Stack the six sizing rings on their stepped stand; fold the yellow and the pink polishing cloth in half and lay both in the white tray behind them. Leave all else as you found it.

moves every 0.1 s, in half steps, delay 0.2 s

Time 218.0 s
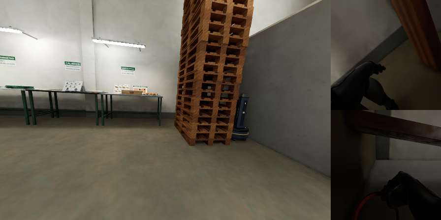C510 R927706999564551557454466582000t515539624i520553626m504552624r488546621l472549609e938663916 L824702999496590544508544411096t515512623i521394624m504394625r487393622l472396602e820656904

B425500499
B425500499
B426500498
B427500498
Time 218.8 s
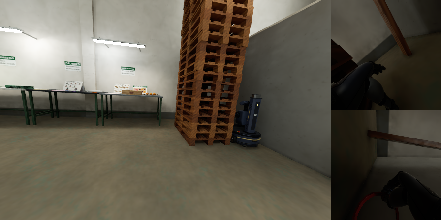C510 R939706971565551557455466582000t515539624i520553626m504552624r488546621l472549609e948663853 L835702964496590544507544411096t515512623i521394624m504394625r487393622l472396602e830656843

B442500499
Rt504522491i500481491m500497498 B446500499
B451500499
B456500499
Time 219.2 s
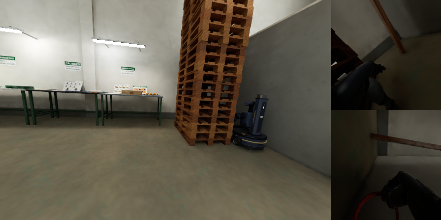C510 R943706944565551557455466582000t515539624i520553626m504552624r488546621l472549609e953663827 L839702938496590544507545411096t515512623i521394624m504394625r487393622l472396602e834656816

B461500499
B467500499
B473500500
B479500500
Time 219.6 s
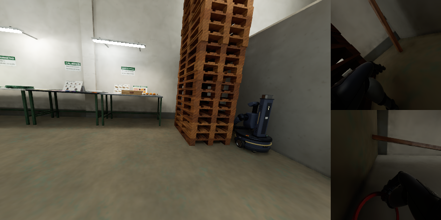C510 R947706925565551556455466583000t514539624i520553626m504552624r488546621l472549609e956663807 L843702919497590544507544411096t515512623i521394624m504394625r487393622l472396602e837656798

B485500500
B491500500
hold
hold
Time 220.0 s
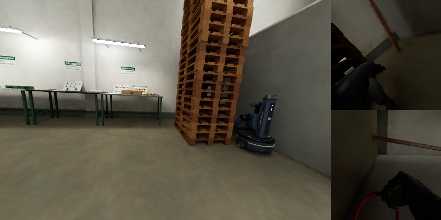C510 R948706916565551556455466583000t514539624i520553626m504552624r488546621l472549609e957663798 L845702910497590544507545411096t515512623i521394624m504394625r487393622l472396602e839656788

hold
hold
hold
Ri500480491m501498500 B498500500
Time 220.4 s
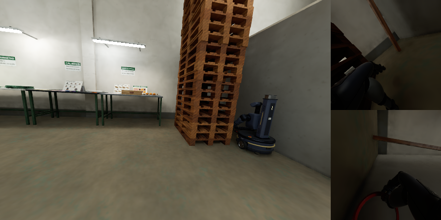C510 R949706915565551556455466583000t514539624i520553626m504552624r488546621l472549609e957663797 L845702909497590544507544411096t515512623i521394624m504394625r487393622l472396602e839656787

B493500500
B487500500
Rt504521491m500496498 B481500500
B475500500
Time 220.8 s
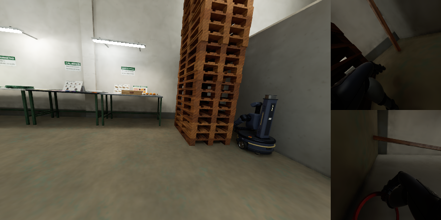C510 R949706913565551556455466583000t514539624i520553626m504553625r488546621l472549609e957663796 L845702907497590544507544411096t515512623i521394624m504394625r487393622l472396602e839656786

B469500500
B464500500
B458500500
B453500500
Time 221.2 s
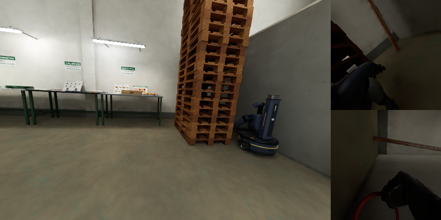C510 R950706902565551556455466583000t514539624i520553626m504552624r488546621l472549609e959663786 L846702896497590544507544411096t515512623i521394624m504394625r487393622l472396602e840656776

B449500500
B445500500
B441500500
B437500500
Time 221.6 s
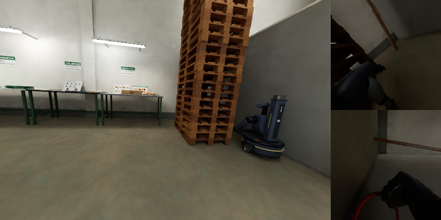C510 R953706882565551556455466583000t514539624i520553626m504552624r488546621l472549609e962663767 L849702875497590544507544411096t515512623i521394624m504394625r487393622l472396602e843656757

B434500501
B431500501
B429500501
Rt504521492m500498499r500499500 B427500500
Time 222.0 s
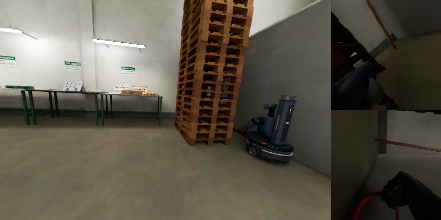C510 R957706855565551556455466583000t514539624i520553626m504552624r488546621l472549609e966663741 L853702848496590544507544411096t515512623i521394624m504394625r487393622l472396602e847656731

B426500500
B425500500
B425500501
B425500501
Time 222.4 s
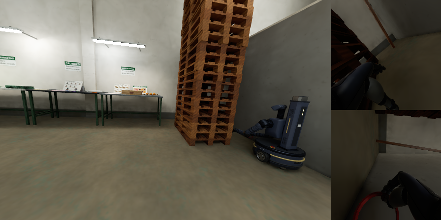C510 R962706820565551556455466583000t514539624i520552626m504552625r487546621l472549609e971663702 L858702814496590544507544411096t515512623i521394624m504394625r487393622l472396602e853656692

B425500501
B426500501
B428500501
B430500500
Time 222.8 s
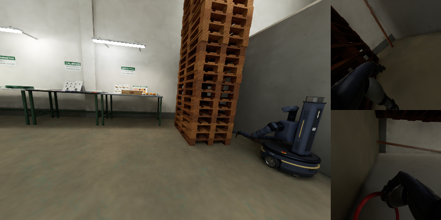C510 R966706792565551557455466582000t514539624i520552626m504552625r487546621l472549609e975663678 L862702786496590544507544411096t515512623i521394624m504394625r487393622l472396602e856656668

B433500500
B436500500
B439500501
B442500501
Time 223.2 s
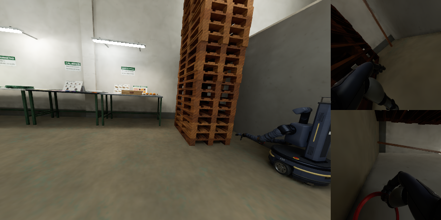C510 R970706763565551557455466582000t514539624i520552626m504552625r487546621l472549609e979663649 L866702757496590544507545411096t515512623i521394624m504394625r487393622l472396602e861656638

B447500500
B452500500
B457500500
B461500501
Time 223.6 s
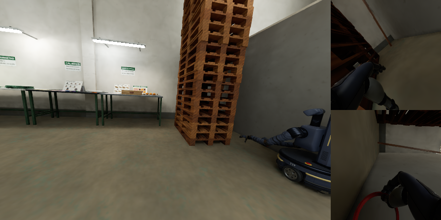C510 R974706740565551557455466582000t514539624i520552626m504552625r487546621l472549609e983663624 L870702733496590544507545411096t515512623i521394624m504394625r487393622l472396602e865656614

B467500500
B472500500
B478500500
B484500500
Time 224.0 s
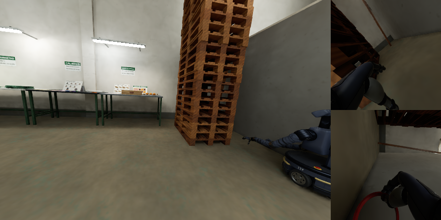C510 R976706724565551557455466582000t514539624i520552626m504552625r487546621l472549609e986663608 L872702717496590544507545411096t515512623i521394624m504394625r487393622l472396602e867656597

B490500500
hold
B500500504
B501500511
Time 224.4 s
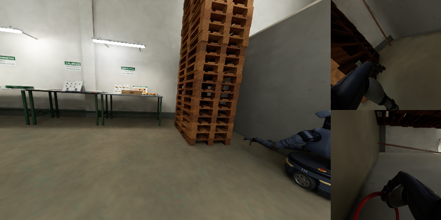C510 R977706718565551557455466582000t514539624i520552626m504552625r487546621l472549609e987663601 L873702711496590544507544411096t515512623i521394624m504394625r487393622l472396602e868656590

B500500520
R498498500 L498500500 B500500529
B500500536
R498500500 L498500498 B500500543
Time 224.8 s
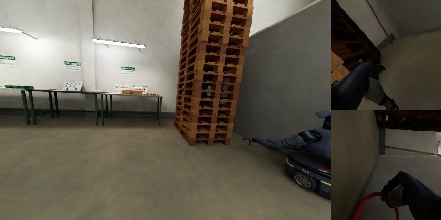C510 R969706719562551559451466580000t514539624i520552626m504552625r487546621l472549609e984663602 L866702708494590544511544411096t515512623i521394624m504394625r487393622l472396602e866656588

R498500500 B500500550
L498500498 B500500557
B500500563
B500500568
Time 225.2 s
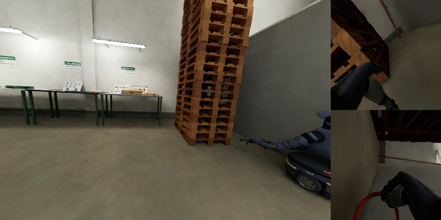C510 R942706722554551567441466573000t514539624i520552626m504552625r487546621l472549609e974663607 L841702697489590543523544413096t515512623i521394624m504394625r487393622l472396602e859657578

R498500500 L498500500 B500500572
B500500576
B500500580
B500500582
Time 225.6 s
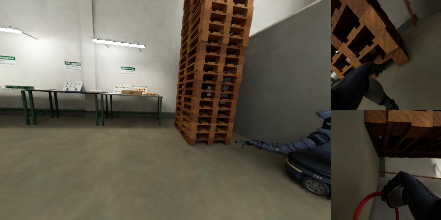C510 R902706718539551577427466560000t514539624i520552626m504552625r487546621l472549609e957663612 L808702673480590540540544420096t515512623i521394624m504394625r487393622l472396602e850657561

B500500584
B500500585
B500500585
B500500584
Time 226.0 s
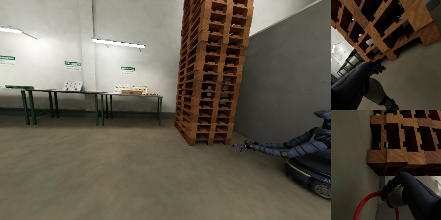C510 R856706703519551584415466540000t514539624i520552626m504552625r487546621l472549609e936663614 L776702636471590534558544432096t515512623i521394624m504394625r487393622l472396602e844656538

B500500583
R500498500500498500500 B500500581
Rt505520492m500499500 B500500578
B500500574
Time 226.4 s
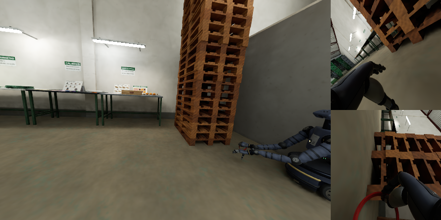C510 R815706677498551586408466518000t514539624i520552626m504552625r487546621l472549609e914663610 L754702593464590526573544448096t515512623i521394624m504394625r487393622l472396602e843656514

R500500500 B500500569
B500500564
B500500558
B500500551
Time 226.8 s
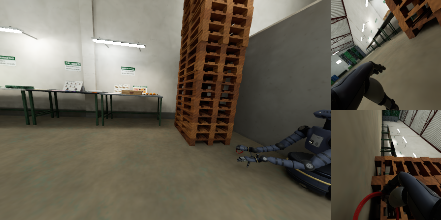C510 R785706647479551583406466497000t514539624i520552626m504553625r487546621l472549609e896663602 L743702551459590517583544465096t515512623i521394624m504394625r487393622l472396602e848656493

R502500502 L500498502 B500500544
B500500537
L500500502 B500500530
R500498502 L500500502 B500500522
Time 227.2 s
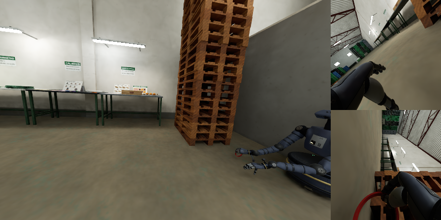C510 R769706623467551579407466483000t514539624i520552626m504553625r487546621l472549609e884663595 L742702523457590511587544478096t515512623i521394624m504394625r487393622l472396602e854656479

B500500514
R502500504500502500500 L500498502
hold
L500500502
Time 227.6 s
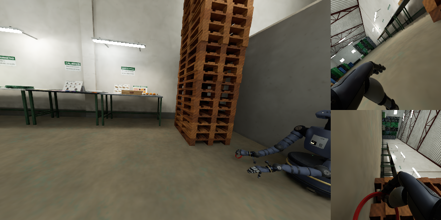C510 R764706613462551577409466478000t514539624i520552626m504553625r487546621l472549609e880663591 L742702511456590508588544483096t515512623i521394624m504394625r487393622l472396602e858656474

hold
hold
hold
R500498500 L500498500
R500494500e500494500 L500494500
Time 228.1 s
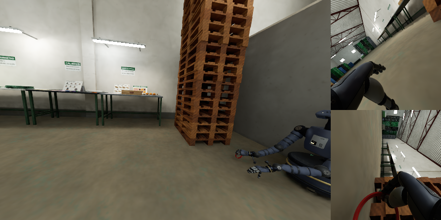C510 R764706613463551578408466479000t514539624i520552626m504553625r487546621l472549609e880663591 L742702512456590508588544483096t515512623i521394624m504394625r487393622l472396602e858656474

R500488500e500486500 L500486500e500486500
R500480500e500478500 L500480500e500480500
R500472500e500474500 L500474500e500474500
R500466500e500468500 L500468500e500466500
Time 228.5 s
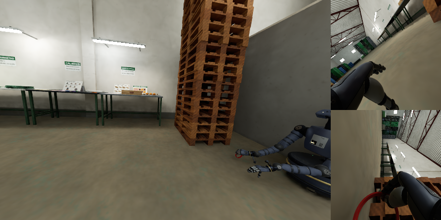C510 R764704614463551578408466479000t514539624i520552626m504553625r487546621l472549609e880662591 L742700512456590508588544483096t515512623i521394624m504394625r487393622l472396602e858655474

R500462500e500462500 L500460500e500462500
R500456500e502460500 L500456500e500460498
R500450500e504462500 L500450500e502460496
R502450500e504462500 L500450498e502460496
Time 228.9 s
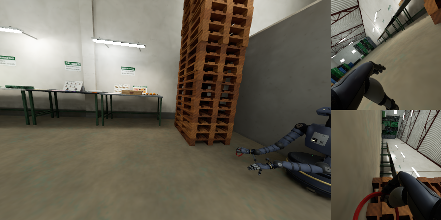C510 R764697613463551578408466479000t514539624i520552626m504553625r487546621l472549609e880655591 L742693512456590509588544483096t515512623i521394624m504394625r487393622l472396602e858648474

R502454500e502460500 L500454498e500458498
R500458500e500456500 L500460500e500458500
R500458500e500458500 L500456500e500458500
R500456500e500458500 L500456500e500458500
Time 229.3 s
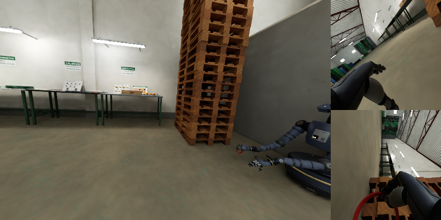C510 R764687613463551578408466479000t514539624i520552626m504553625r487546621l472549609e881647591 L742683512456590508588544483096t515512623i521394624m504394625r487393622l472396602e858640473

R500456500e500458500 L500456500e500458500
R500460500e498458500 L500460500e500458502
R500458500e500458500 L500458500e500458500
R500458500e500458500 L500460500e500458500
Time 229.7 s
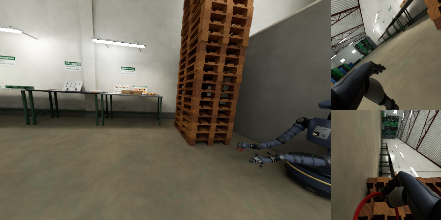C510 R764678613463551578408466479000t514539624i520552626m504553625r487546621l472549609e881638591 L742673512456590508588544483096t515512623i521394624m504394625r487393622l472396602e858631473

R500456500i500481491m500498499r501498498e500458500 L500458500e500458500
R500458500e500458500 L500458500e500458500
R500460500e500458500 L500458500e500458500
R500462500e498458500 L500460500e500460500
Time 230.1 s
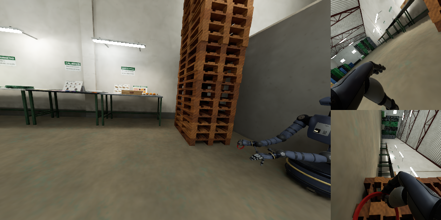C510 R764668613463551578408466479000t514539624i520552626m504553625r488546621l472549609e880629591 L742665512456590508588544483096t515512623i521394624m504394625r487393622l472396602e858622473

R500460500e500458500 L500460500e500460500
R500458500e500458500 L502460500e500460500
R500454500e500458500 L502456500e500458500
R500456500e500458500 L500456500e500456500
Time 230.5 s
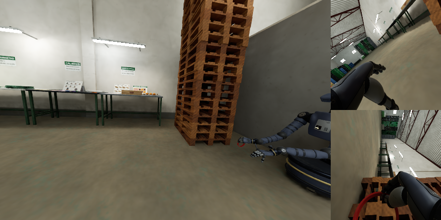C510 R764660614463551578408466479000t515539624i520552626m503553625r488546620l472549609e880620591 L742656512456590508588544483096t515512623i521394624m504394625r487393622l472396602e858613473

R500458500e500458500 L500458500e500456500
R500458500e500458500 L500456500e500458500
R500456500e500458500 L500456500e500458500
R500458500e500458500 L500458500e500458500
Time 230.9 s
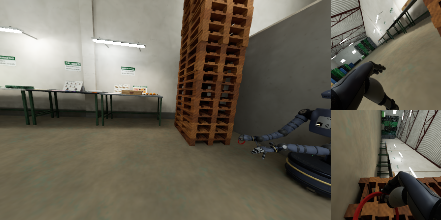C510 R764651614463551578408466479000t515539624i520552626m503553625r488546620l472549609e880611591 L742647512456590508588544483096t515512623i521394624m504394625r487393622l472396602e858604473

R500460500e500458500 L500462500e500458502
R500458500e500458500 L500458500e500458500
R500458500e500458500 L500458500e500458500
R500458500e500458500 L500456500e500458500
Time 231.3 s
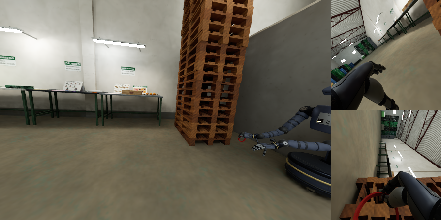C510 R764642614463551578408466479000t515539624i520552626m503553625r488546620l472549609e880602591 L742638512456590508588544483096t515512623i521394624m504394625r487393622l472396602e858595473

R500456500e500458500 L500456500e500458500
R500454500e500458500 L500456500e500458500
R502458500e500458500 L500458500e500458500
R500460500e500458500 L500460500e500458500
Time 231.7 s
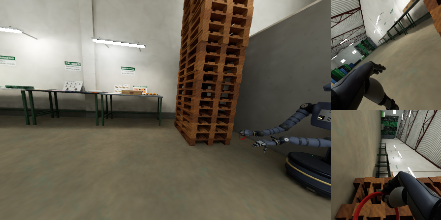C510 R764633614463551578408466479000t515539624i520552626m503553625r488546620l472549609e880593591 L742629512456590508588544483096t515512623i521394624m504394625r487393622l472396602e858586473

R500460500e498458498 L500460500e500458500
R500456500e500458498 L500456500e500458500
R500456500e500458500 L500456500e500458500
R500458500e500458500 L500458500e500458500
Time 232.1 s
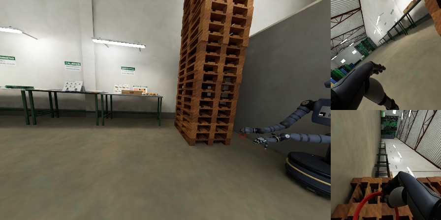C510 R764624614463551578408466479000t515539624i520552626m503553625r488546620l472549609e880584591 L742620512456590508588544483096t515512623i521394624m504394625r487393622l472396602e858577473

R500460500e500458500 L500460500e500458500
R500460500e500458500 L500460500e500458500
R500460500r500499500e500458500 L500460500e500458500
R500462500e498458500 L500464500e500458502
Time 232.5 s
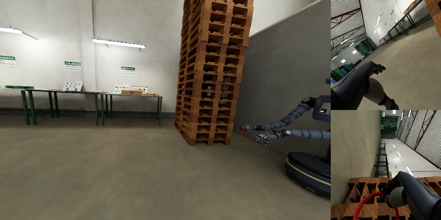C510 R764614614463551578408466479000t515539624i520552626m503553625r488546620l472549609e880573591 L742610512456590508588544483096t515512623i521394624m504394625r487393622l472396602e858566473

R500468500e496456500 L500470500e500458504
R500476500e496466500 L500476500e500468504
R500484500e498478500 L500482500e500480502
R500492500e500492500 L502490500e502492500
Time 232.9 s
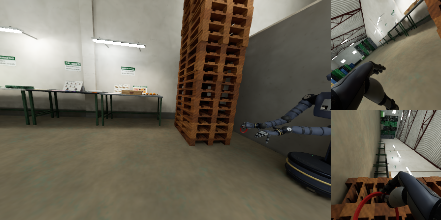C510 R764608614463551578408466479000t514539624i520552626m503553625r487546621l472549609e880566591 L742604512456590508588544483096t515512623i521394624m504394625r487393622l472396602e858559474

hold
hold
hold
R500496500
R500492500e500494500 L500492500e498492500
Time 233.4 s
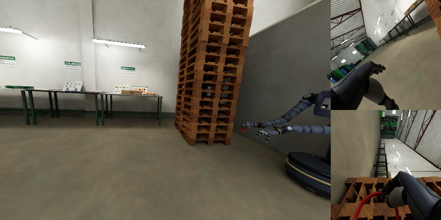C510 R764607614463551578408466479000t515539624i520552626m503553625r487546621l472549609e880563591 L742602512456590508588544483096t515512623i521394624m504394625r487393622l472396602e858556474

R500484500e500486500 L500484500e498484500
R500476500e500476500 L500474500e498474500
R500468500e500468500 L500468500e500468500
R502460500e500462500 L500460500e500462500
